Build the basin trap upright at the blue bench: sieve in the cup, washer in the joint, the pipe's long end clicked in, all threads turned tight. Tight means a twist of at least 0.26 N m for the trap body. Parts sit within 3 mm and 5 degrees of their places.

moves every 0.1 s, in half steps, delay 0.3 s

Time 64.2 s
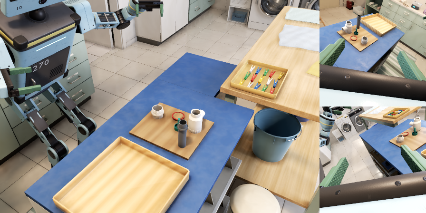C538 R382629466580518557555515418110e290678441 L484617587503529404400497496110e435653671

hold
B501502498
B504505494
B507511487
B511517481
B514522475
B517525470
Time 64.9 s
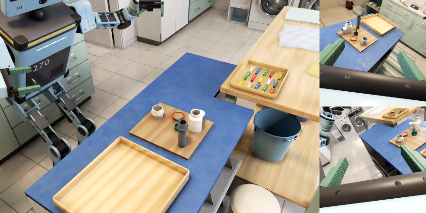C538 R382629466581518556554514417110e290678442 L485617586502529404400497498110e437653670

B520529465
B522532462
B524534460
B525535458
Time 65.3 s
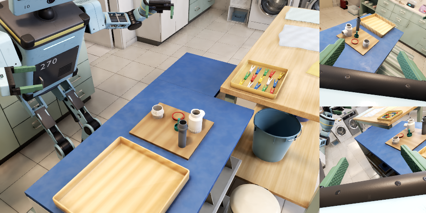C538 R385629467585518549547515413110e291678450 L497617579494529405400497506110e454653667

B525535457
B524535458
B523533460
B522531462
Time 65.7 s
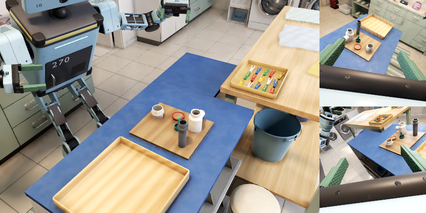C538 R390629468591518539536515408110e294679463 L515617565482529406402497518110e482653658

B520529465
B517525470
B514521475
B511516481
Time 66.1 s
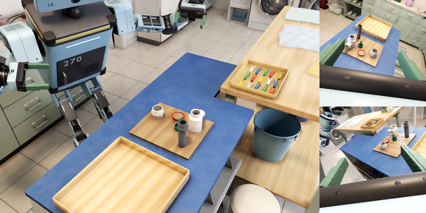C538 R395629469595518527525515404110e298679475 L530617550471529409405497530110e509653646

B508511487
B504506493
hold
hold
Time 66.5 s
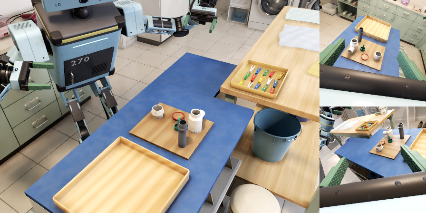C538 R397629469596518521518515403110e302678483 L538617540464529411407497536110e526653637

hold
hold
hold
hold
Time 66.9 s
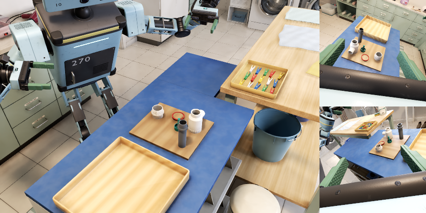C538 R397629469596518520518515403110e302678484 L539617540464529411407497537110e528653635

hold
R510506503 L496508489500500500496
R524516505497498501494 L492518476500500500485
R545530508496496503500 L486532460
R565540513496494505493 L481544442503498499484
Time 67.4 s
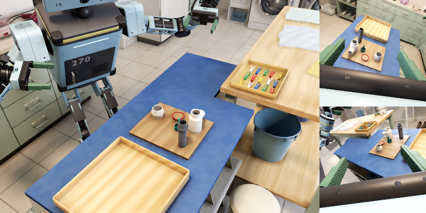C538 R397629469596518520518515403110e302678484 L539617539464529411407497537110e528653635

R583552518493494505500 L475558423503496499500
R595560519493494505493 L471566413505494498482
R601566520493492505500e560514463 L470574410507492499500e517494470
R603566521492492507493e580528468 L470574410512488499483e518522444
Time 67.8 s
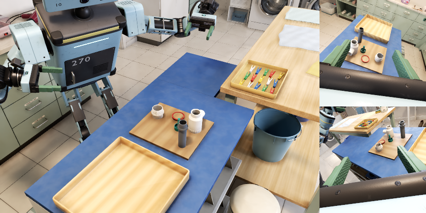C538 R406634471595520522520513403097e304678482 L536623531464530412407497537081e528653635

R605566522490492506500 L472574406514484498500e519528429
R605566522490492506495 L472574406520482496490e519524420
R602566523492492507500 L473576409524476496500e514528407
R602566523493492505500 L473576409529472494497e507534388
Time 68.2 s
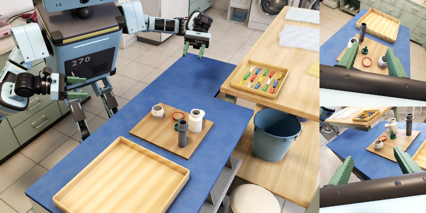C538 R428648475593525527525509404083e316681474 L529639512469536412405495531049e532652628

R603568521493492505500 L475578410534468494500
R601568520492492507500 L476578411537466493500
R591564519492494507500 L478574421534466494500
R576562517493494505497 L480570435531470495500
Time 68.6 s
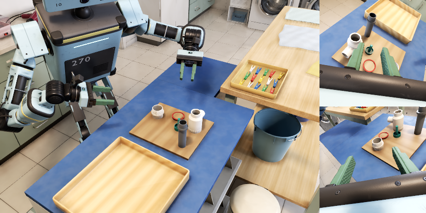C538 R450662480590531531531504405078e337688472 L523655492484552416401494515036e535659608

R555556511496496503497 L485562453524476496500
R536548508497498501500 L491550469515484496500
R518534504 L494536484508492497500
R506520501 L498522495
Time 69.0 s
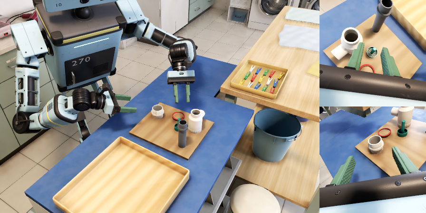C538 R469676484587536534536501407075e354692474 L518671475504572430400497491036e531664582

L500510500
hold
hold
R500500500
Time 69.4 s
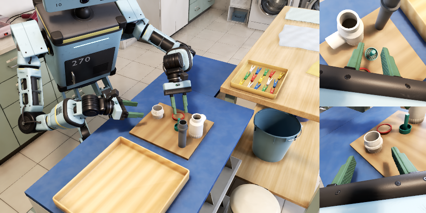C538 R474684485586537534537500407075e357693476 L516679470511576436401500483036e528666575

L500500500
L496506500
L494512499500500500497
L493522497
L494528495500500500494
L495530496
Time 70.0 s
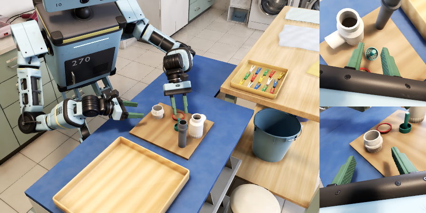C538 R474684485586537534537500407075e357694476 L516680470511576436401500483036e528666575

L500524496500500500497
L500516496
L499510497
L500506500
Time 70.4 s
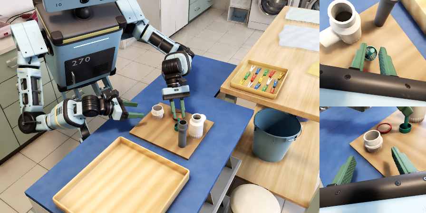C538 R474684485586537534537500407075e357694476 L515686469511576436401500483027e527669575

hold
hold
L500500500500500500485
hold
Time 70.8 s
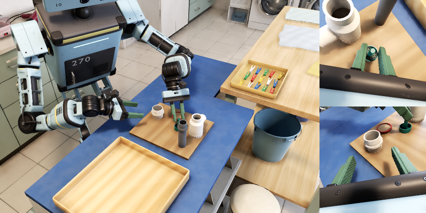C538 R474684485586537534537500407075e357694476 L515688469511576436401500483024e526670575

hold
hold
hold
L500500500500500500497
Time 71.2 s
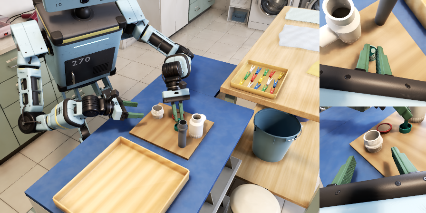C538 R474684485586537534537500407075e357694476 L515688469511576436401500483012e526670575

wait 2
L500492500
L499482502
L493468510500502500500
L486460520500506500500
L477456538500510500500
L466460557502514501500
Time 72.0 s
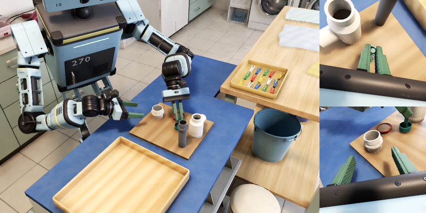C538 R474684485586537534537500407075e357694476 L515686469511576436401500483011e526669575

L459466567502518501500
L457472570500518500500
L459480567500516500500
L463488558502512501500
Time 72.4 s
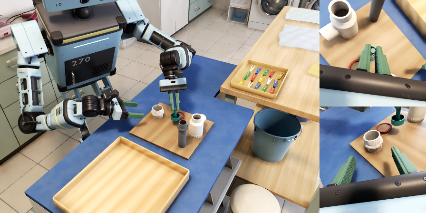C538 R474684485586537534537500407075e357694476 L510678477506577436400500490011e529666580

L474494541501508503500
L486498524499506502500
L493500510
hold
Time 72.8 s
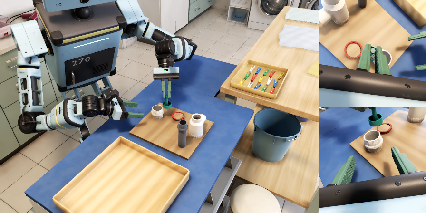C538 R474684485586537534537500407075e357694476 L501673491499577436400500502011e532664589

hold
L500500500
L498500499
L491500496
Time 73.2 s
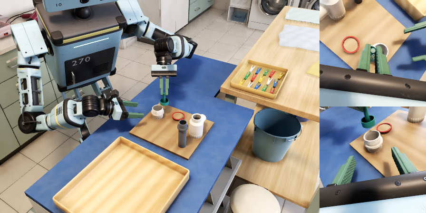C538 R474684485586537534537500407075e357694476 L499672495497576435400500504011e533664592

L480500490
L469502485
L463506484
L472510489
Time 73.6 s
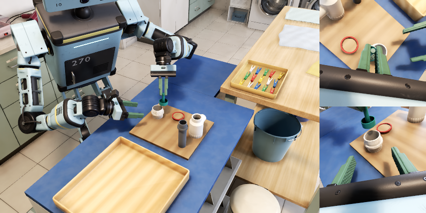C538 R474684485586537534537500407075e357694476 L498672494497576435400500504011e532664591

L487512494
L496516498
L498520499
L500530500501500498500e498506513
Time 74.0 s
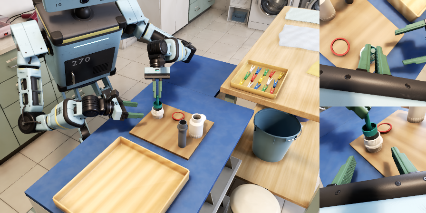C538 R474684485586537534537500407075e357694476 L492674491497576435400500504011e530667585

L502540501
L502544501
L500542500
L500528500
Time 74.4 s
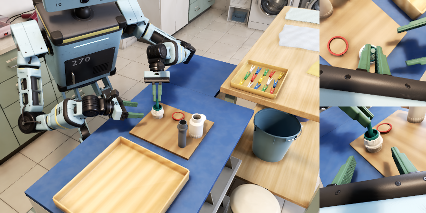C538 R474684485586537534537500407075e357693476 L492679491497577436400500504011e530668586

L500516500
hold
hold
hold
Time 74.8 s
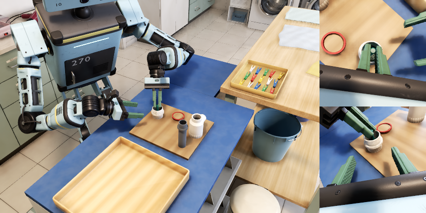C538 R474684485586537534537500407075e357693476 L492686491497576436400500504011e528671590

L500500500500500500508
hold
L500500500
hold
L500496500
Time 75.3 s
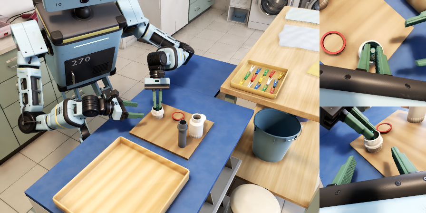C538 R474684485586537534537500407075e357693476 L492687491498576436400500504019e528672590

L501492503
L503482504500500500512
L505472504
L516468503500502500522
L534472499500504500500
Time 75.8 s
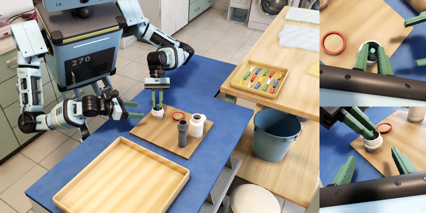C538 R474684485586537534537500407075e357693476 L492686491497576436400500504019e528671590

L553488497500506500522
L568508493500508500500
L572522493499510502512
L568532493500510500500
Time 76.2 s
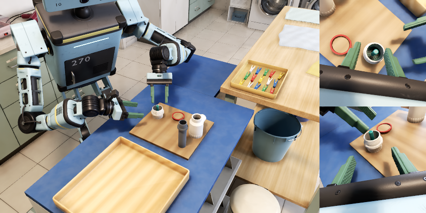C538 R474684485586537534537500407075e357693476 L496680492497576436400500506049e531668590

L554534495500506500500
L536526495500504500500
L521514499
L509506500
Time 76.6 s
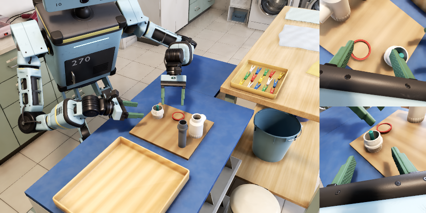C538 R474684485586537534537500407075e357693476 L510684490492576436401500512075e532665597

L503502499500500500500
L498500499
hold
hold
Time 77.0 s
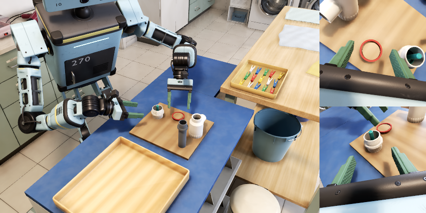C538 R474684485586537534537500407075e357693476 L515688489491576436401500514075e532665598

L499506497
L498516495
L497526492
L498530490500502500495
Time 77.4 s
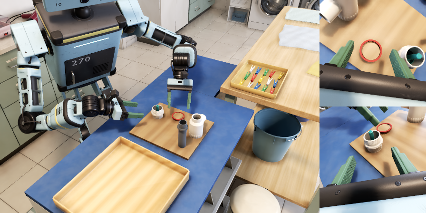C538 R474684485586537534537500407075e357693476 L515688489491576436401500514075e532665598

L497528492
L498524495
L499518497
L501512498
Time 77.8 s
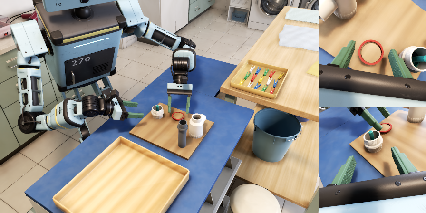C538 R474684485586537534537500407075e357693476 L515693487490576436401500515070e531667597

hold
hold
L500500500500500500484
hold
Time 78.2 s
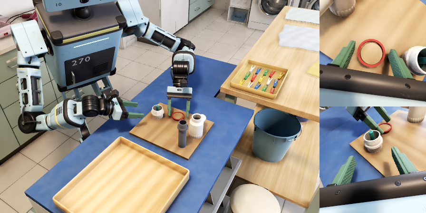C538 R474684485586537534537500407075e357693476 L515697487490576436401500515070e530669597

hold
hold
hold
hold
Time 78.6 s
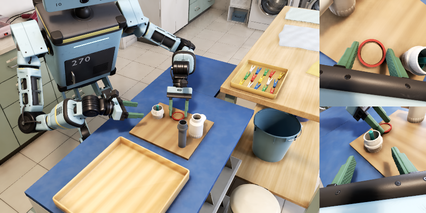C538 R474684485586537534537500407075e357693476 L515697487490576436401500515057e530669597

L500490500
L500478500
L494458499500498500500
L486444502500494500500
L470438503500492500500
L455444505500490500500
L446464507500490500500
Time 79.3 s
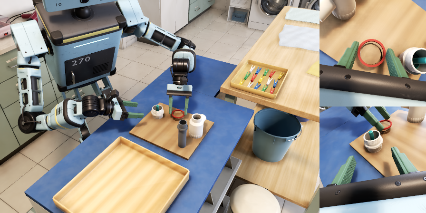C538 R474684485586537534537500407075e357693476 L514692487490576436401500515057e531668596

L441488507500492500500
L438498508500494500500e494508480
L438500508
L454500507500498500500
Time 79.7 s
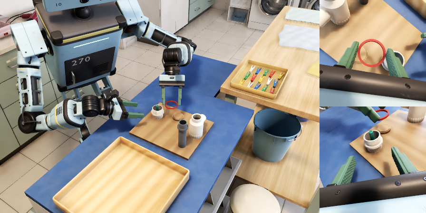C538 R474684485586537534537500407075e357693476 L506681488495576436400500508057e531666592

L469502505
hold
L496500500
L500500500
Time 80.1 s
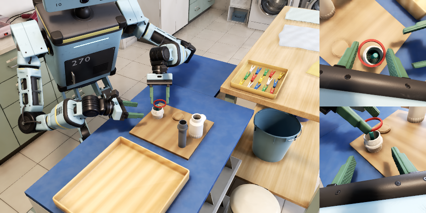C538 R474684485586537534537500407075e357694476 L494681490497576436400500504057e530668588

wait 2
L500504500
L500510500
L500520500
L500524500
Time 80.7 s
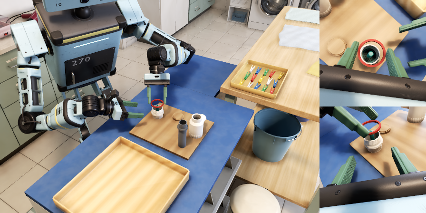C538 R474684485586537534537500407075e357693476 L492681490497576436400500504057e529669587

L502524501
L502522501
L500522500
L500522500
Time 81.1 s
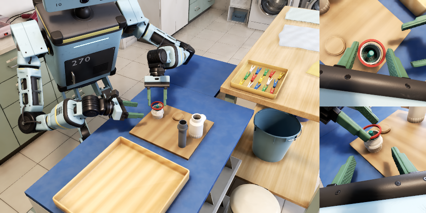C538 R474684485586537534537500407075e357693476 L492684490497577436400500504057e529670588

L500520500
L500514500
hold
L500502500
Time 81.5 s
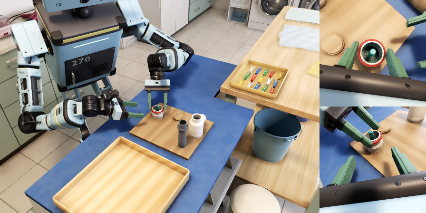C538 R474684485586537534537500407075e357693476 L492689490497576436400500504057e528672590

hold
hold
L500500500500500500515
hold
hold
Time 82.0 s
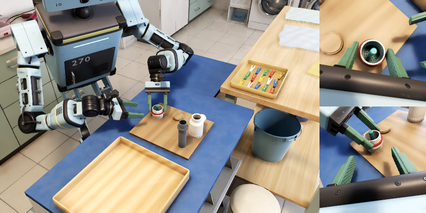C538 R474684485586537534537500407075e357693476 L492691490497576435400500504057e527673591

hold
L500496500
L499486502
L502470501500498500500
L504452502503496499500
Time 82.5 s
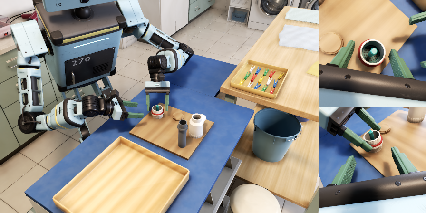C538 R474684485586537534537500407075e357693476 L492691490497576436400500504072e527673591

L513446495508484502497
L530454483518464504500
R502504501 L548468474528444507500
R508508502 L559482466533428509500e490456397
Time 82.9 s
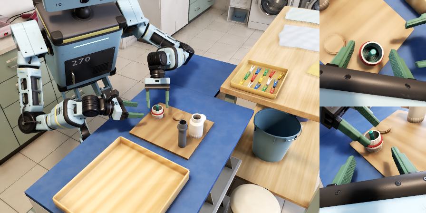C538 R474684485586537534537500407075e357693476 L492685491498577436400500503072e529671588

R519514507 L563490462537420516496e498428403
R531520510 L565490462534418521500e501408416
R538524514499498502500 L562488463530418526500e497406432
R540524515 L558488463525420527500e492412443
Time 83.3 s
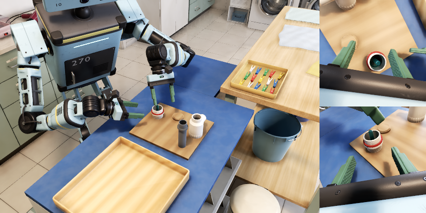C538 R475685485586537534537500407075e357694477 L501678485515588454406498465069e527664570

R537524516 L553488463519422529497e487418449
R531520513 L553488459512422526500e479434452
R526512510 L555486455506422520500
R521510508 L555488455502424514500
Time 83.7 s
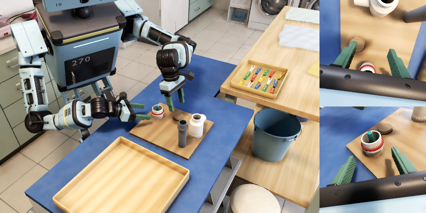C538 R483690488586538535537500407075e364695479 L514676477515598488443498418065e527645555

R517506506 L554488457499426506500
R511504505 L543492465499442502500
R507502503 L529496476498460499500
L517500488498480499500
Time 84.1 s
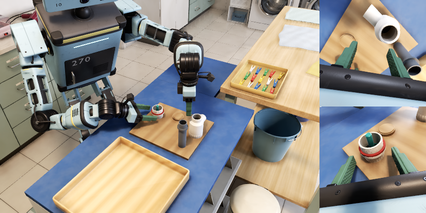C538 R489693490586538535537500407075e369695481 L525673467501600500498500400062e520634543

hold
hold
R500500500
hold
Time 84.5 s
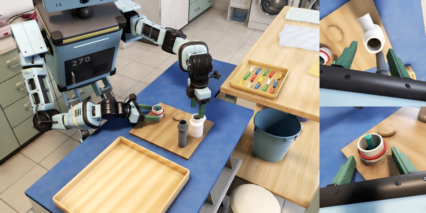C538 R490694491586538534537500407075e370695481 L532672462500600500530500405062e513629536

hold
R504502502 L499510497
R508504502500502500496 L498520495501500498493
R513504504 L497528496
R517504506501500498494 L499530497500500500491
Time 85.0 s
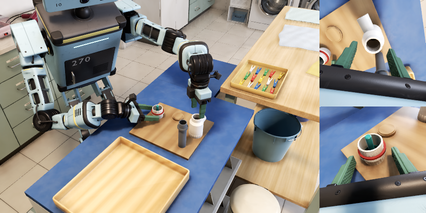C538 R490694491586538534537500407075e370695481 L532672462500600500530500404062e513629536

R514502507 L501526498
R509502504 L500518500
L500508500
hold
